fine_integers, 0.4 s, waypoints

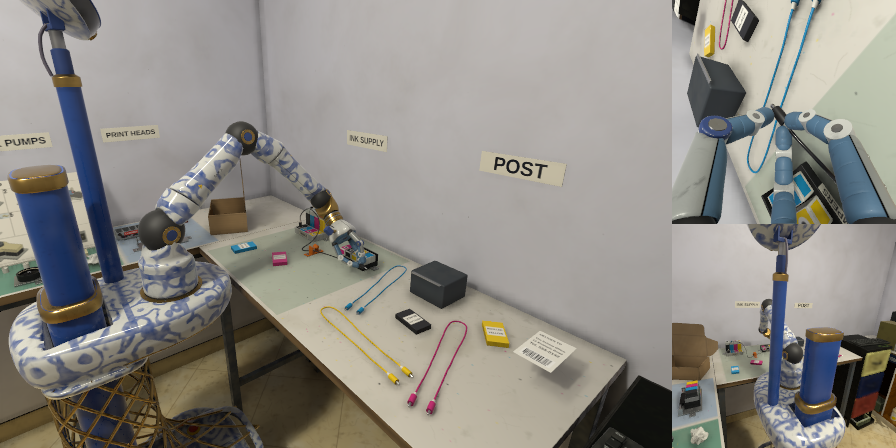R 574 -194 60, 4 -75 -66, -4 66 -75, 11, tips 0 -21 147, 9 4 145, -8 4 145. Base. Camera -138 -1014 602, 56 74 -36, 80 -60 0
57354,-19390,6044,-866,28434,-12874,1069,0,-2068,14683,907,446,14467,-810,446,14505,0,0,0

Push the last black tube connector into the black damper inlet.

61674,-21193,8243,-1912,28034,-12789,0,0,-2074,14686,-169,418,13971,272,306,13973,-10,1,1
